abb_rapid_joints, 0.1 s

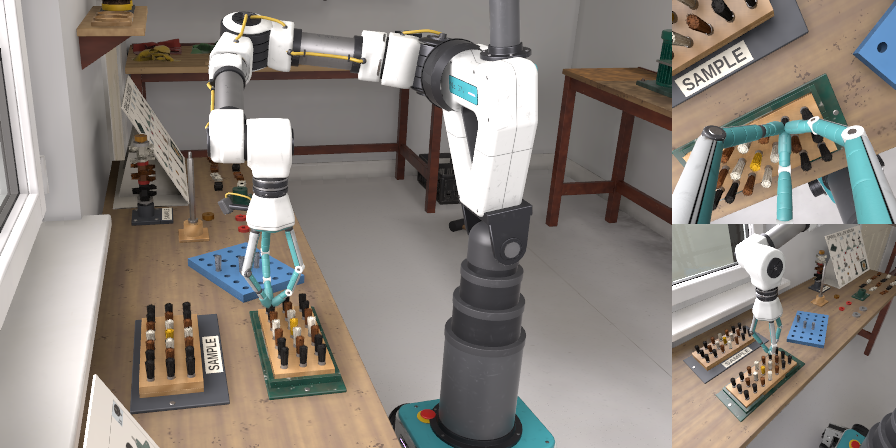R joints 106 20 -111 103 -87 71 52, 453 33 69, 1 0 -100, -87 -49 -1, 1, tips 0 -6 199, 7 4 197, -5 4 197. Torso joints 245. Base. Camera 690 1234 700, -26 -89 -37, -96 27 2
MoveAbsJ [106.0,19.6,-110.6,102.8,-86.6,71.1,52.1], vmax, fine, tool0;
g_MoveTo 1.0;
Set_thumb [0.0,-6.2,199.3];
Set_index [6.7,3.9,197.4];
Set_middle [-5.3,4.2,197.4];
Set_torso [245.1];
Set_base [0.0,0.0,0.0];

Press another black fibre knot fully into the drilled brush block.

MoveAbsJ [104.6,19.4,-111.5,102.0,-87.8,70.1,51.9], vmax, fine, tool0;
g_MoveTo 0.3;
Set_thumb [0.0,-6.8,199.4];
Set_index [5.7,3.2,198.2];
Set_middle [-4.8,3.6,198.3];
Set_torso [243.9];
